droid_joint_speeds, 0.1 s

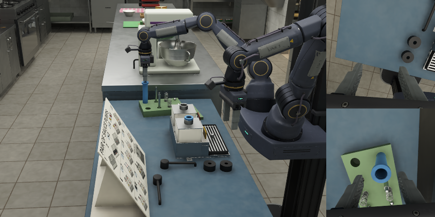R joints 12 47 -4 51 -17 77 -12, 603 -389 182, 0 0 -100, 1 -100 0, 56. L joints -1 -2 -14 108 -22 71 3, 341 352 271, 0 0 -100, 17 -98 0, 58. Torso joints 528. Base. Camera 668 1473 820, -8 -91 -40, -100 8 1

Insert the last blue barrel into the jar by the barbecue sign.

[0.04, 0.06, -0.01, 0.10, 0.00, -0.17, 0.01, 0.49, 0.00, 0.00, 0.00, 0.00, 0.00, 0.00, 0.00, 0.47, 0.001, 0.000, 0.000, 0.00]
